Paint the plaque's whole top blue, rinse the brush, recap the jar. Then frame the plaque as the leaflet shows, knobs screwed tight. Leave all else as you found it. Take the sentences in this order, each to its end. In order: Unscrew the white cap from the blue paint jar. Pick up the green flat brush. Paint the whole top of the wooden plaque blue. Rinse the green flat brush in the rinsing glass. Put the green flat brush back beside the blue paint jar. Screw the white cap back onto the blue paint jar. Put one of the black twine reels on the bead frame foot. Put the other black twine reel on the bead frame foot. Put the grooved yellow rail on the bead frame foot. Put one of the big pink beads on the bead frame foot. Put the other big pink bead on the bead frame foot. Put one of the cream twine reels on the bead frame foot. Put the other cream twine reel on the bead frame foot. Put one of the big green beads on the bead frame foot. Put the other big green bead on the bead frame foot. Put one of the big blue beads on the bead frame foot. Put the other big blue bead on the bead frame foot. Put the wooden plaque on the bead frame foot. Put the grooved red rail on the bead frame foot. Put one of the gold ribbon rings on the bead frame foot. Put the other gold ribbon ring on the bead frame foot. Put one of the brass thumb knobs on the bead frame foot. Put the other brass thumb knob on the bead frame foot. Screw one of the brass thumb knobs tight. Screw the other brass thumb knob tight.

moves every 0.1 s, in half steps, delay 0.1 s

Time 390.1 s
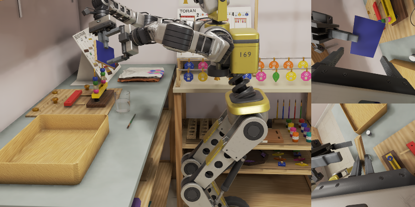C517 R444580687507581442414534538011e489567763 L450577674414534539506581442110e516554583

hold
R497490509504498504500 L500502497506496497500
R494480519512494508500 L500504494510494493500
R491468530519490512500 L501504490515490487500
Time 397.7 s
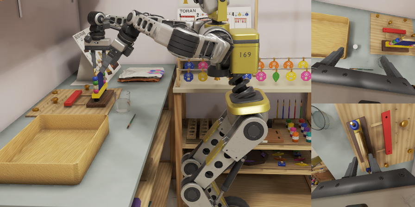C517 R434606724496600501402496520033e491566771 L450591648443581515525500597110e519558579

R523470549502534510500
R524472550502534510503
R523472552503534508500e526474551
R523472552503534508503e529468549
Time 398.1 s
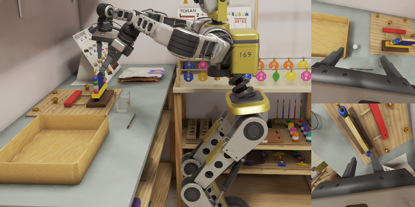C517 R440599736489599505412488545041e496563784 L450591648443581515525500597110e519558579

R524474550502534510500
R524478553500534511503
R523484554500534511500
R525488556499534513503
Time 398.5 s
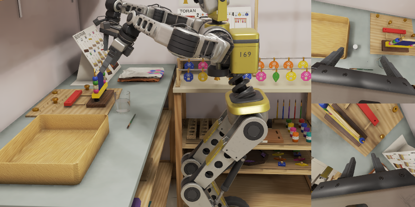C517 R445594747482598510428480566047e502560794 L450591648443581515525500597110e519558579

R526492554498534514500
R527498556496532513503
R526500557496532513500
R526500557496534513503
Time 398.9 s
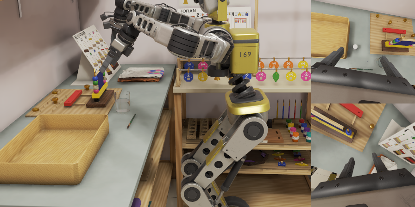C517 R451593760475596513450476583053e512561806 L450591648443581515525500597110e519558579

R527500556496534513500
R527500556496532513503
R526498557496532513500
R526498557498532514500
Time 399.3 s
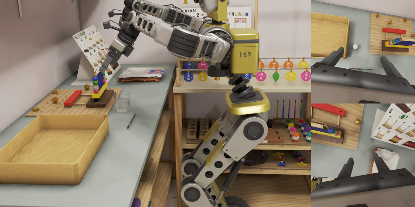C517 R457592772468593517475474593059e522564814 L450591648443581515525500597110e519558579

R526500557495532514500
R526500557493532516500
R526498557492530517500
R527498556491530516500
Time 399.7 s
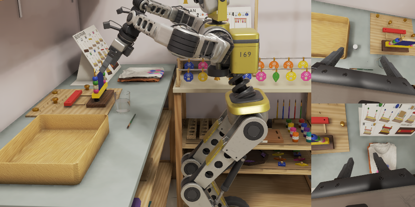C517 R464592787461589522505478597059e534567822 L450591648443581515525500597110e519558579

R527500556489530517500
R526500557491530519500
R526498557492530517500
R527498556491530516500
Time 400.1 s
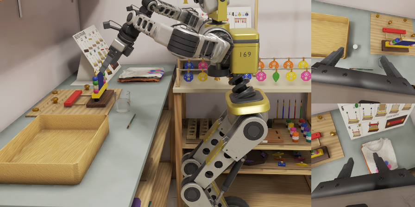C517 R469592798455586525527487595059e548571826 L450591648443581515525500597110e519558579

R526498554491528516500
R524498550491526516500
R518500539493522513500
R514500526496514507500
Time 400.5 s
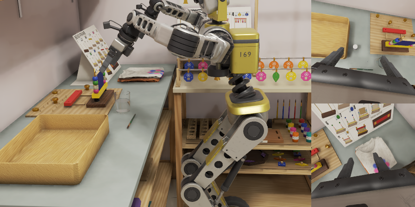C517 R475591809450582529548498588059e561573827 L450591648443581515525500597110e519558579

R506500514499508504500
hold
R500500500
hold
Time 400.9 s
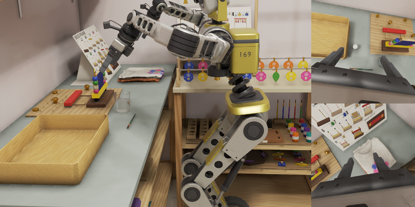C517 R476591812450581531553500585059e562573827 L450591648443581515525500597110e519558579

B500500501
B500500507
B500500518
B500500530
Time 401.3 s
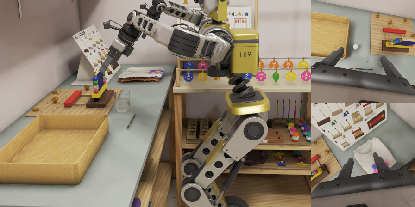C517 R474591810449581530551500586059e559573827 L451591646443581514523500597110e522558578

R499500499 L500500497 B500500542
R499500499 B500500553
R499500499 L501500499 B500500561
R499500499 L501500499 B500500567
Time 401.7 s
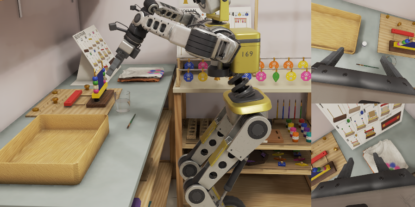C517 R459591795445581523538500592059e538573824 L460591630442581505509500600110e542558572

R499500499500498500500 B500500572
B500500574
B500500574
B500500571
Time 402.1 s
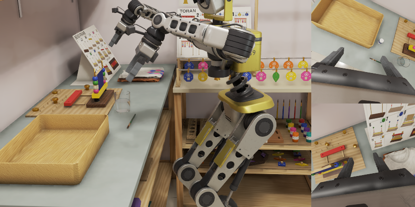C517 R440591767442581509516500599059e511573813 L478591606442581492487500599110e571558568

B500500567
B500500560
B500500551
R501500501 B500500541
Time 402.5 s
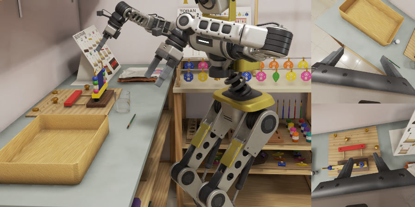C517 R428591740441581498496500600059e490573799 L497591589444581481467500595110e595558570

L499500501 B500500530
R500500503 B500500518
R500500503 L499500501
R500500503500502500500 L499500501
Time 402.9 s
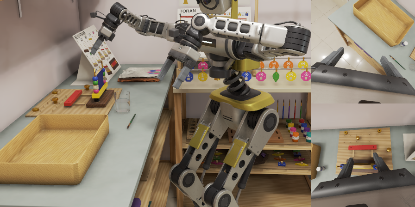C517 R425591729441581493488500599059e484573794 L506591584446581477460500592110e603558572

hold
hold
hold
R496506499503494497500
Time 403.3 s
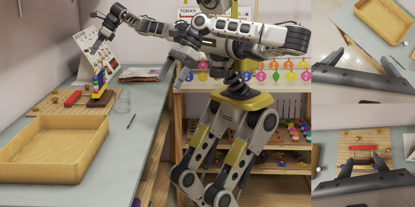C517 R425591729441581494489500599059e484573794 L506591584446581477460500592110e602558572

R491514497507488496500
R487524493510482493500
R483532492514476488497
R480536492517472488500
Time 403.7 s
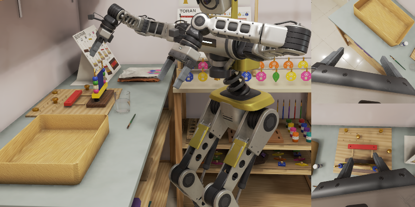C517 R423595728446584492478495597059e482573793 L506591584446581477460500592110e602558572

R478536491517470488500
R478536491517470488500
R478538491517470488500
R480538492517472488500
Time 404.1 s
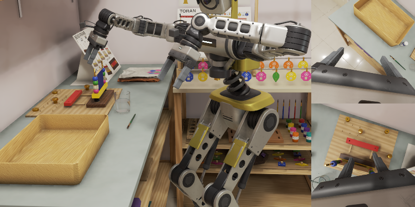C517 R418604726456590492456486588056e478574789 L506591584446581477460500592110e602558572

R480536492517472488497
R480536492515470487500
R478536491515468487500
R478536491512468487500
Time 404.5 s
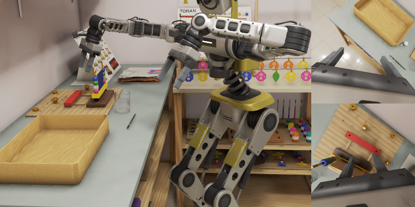C517 R414612724467594495435482574053e473574783 L506591584446581477460500592110e602558572

R478536491509468487500
R480534492508468488500
R480536492507468487500
R478536491507468487500
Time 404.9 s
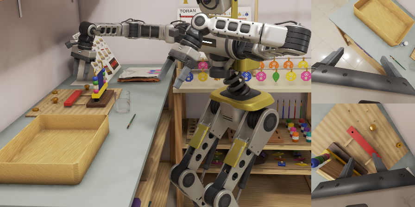C517 R409620723479598495417484554053e468575777 L506591584446581477460500592110e602558572

R478534491507466487497
R480534492507466487500
R480534492507468487500
R480534492507470487500e477500457
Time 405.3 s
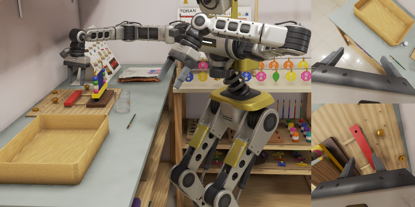C517 R404629720492600497404493527050e463577769 L506591584446581477460500592110e602558572

R481532494507470487500
R486522495505476491500
R491518497504484496500
R496508499501492499500
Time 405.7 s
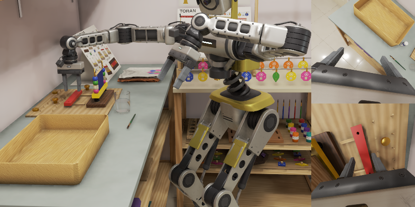C517 R401634719500600500401500510050e460578761 L506591584446581477460500592110e602558572

R499502499
hold
hold
R497516497
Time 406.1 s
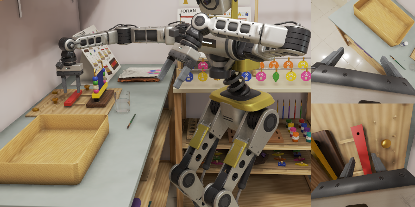C517 R400635719500600500400500508050e460578761 L506591584446581477460500592110e602558572

R497532497
R499536499
R497528500
R500516500
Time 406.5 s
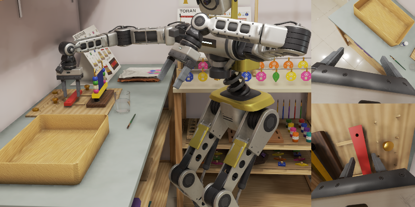C517 R400641719500600500400500508050e459581759 L506591584446581477460500592110e602558572

R500506500
hold
R500500500500500500460
R500500500500500500460
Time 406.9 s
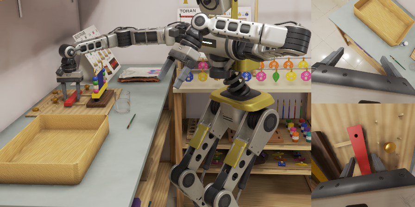C517 R400642719500600500400500508050e459581759 L506591584446581477460500592110e602558572

R500500500500500500462
hold
hold
hold
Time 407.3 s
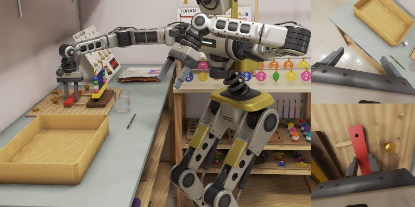C517 R400642719500600500400500508031e459581759 L506591584446581477460500592110e602558572

R500484500
R503464500
R513442498
R527428498
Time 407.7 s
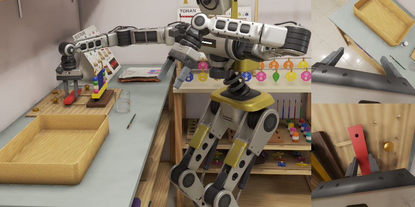C517 R400637719500600500400500508031e460578761 L506591584446581477460500592110e602558572

R540422499
R548420498
R552420497
R554420495
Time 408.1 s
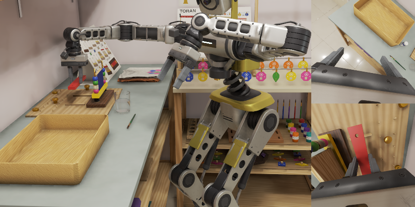C517 R409620718499600500400499508031e463573768 L506591584446581477460500592110e602558572

R551422495
R547428497
R535446497
R524464498
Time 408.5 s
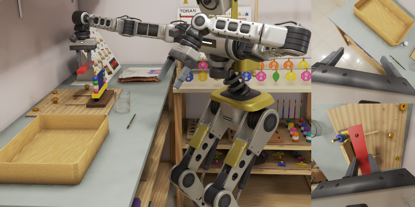C517 R420603717499600500400499508031e464569771 L506591584446581477460500592110e602558572

R511484500
hold
R500500500
hold
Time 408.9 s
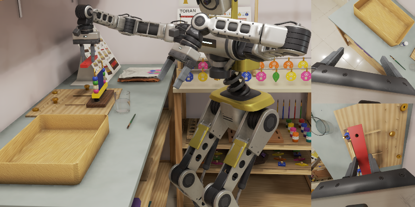C517 R422600717500600500400500508031e464569771 L506591584446581477460500592110e602558572

R504500498
R520502497
R534504496
R541504494
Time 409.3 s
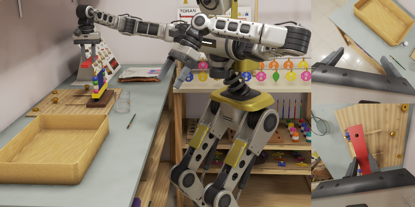C517 R425600717500600500400500508031e465569773 L506591584446581477460500592110e602558572

R541504494
R525502496
R508502500
R500508500
